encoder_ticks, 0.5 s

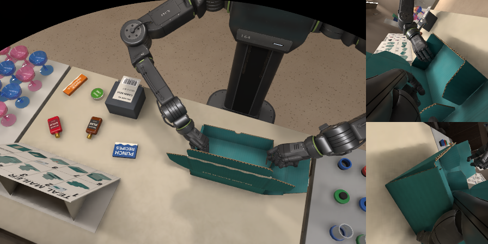R joints 71 48 -91 99 91 -32 -58, 531 -101 19, 42 7 -90, -6 100 5, 4, tips 12 29 104, 19 45 106, 4 46 104, -11 46 102, -23 45 91. L joints 101 58 -114 107 112 -34 -53, 513 163 113, 28 -4 -96, -13 99 -8, 25, tips 14 -13 91, 13 -65 91, 5 -36 62, -9 -34 55, -18 -33 50. Torso joints 689. Base. Camera 903 -6 942, -45 -18 -87, -34 94 -2
2851,2595,1009,3177,3080,1679,1383,4,12,29,104,19,45,106,4,46,104,-11,46,102,-23,45,91,3203,2704,751,3267,3328,1663,1449,25,14,-13,91,13,-65,91,5,-36,62,-9,-34,55,-18,-33,50,689,0,0,2048

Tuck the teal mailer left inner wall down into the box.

2846,2597,1010,3178,3079,1682,1376,0,16,58,90,16,27,97,4,41,101,-10,43,101,-22,44,91,3254,2739,754,3249,3344,1568,1483,25,14,-13,91,14,-65,91,5,-36,62,-9,-34,55,-17,-33,50,689,0,0,2048
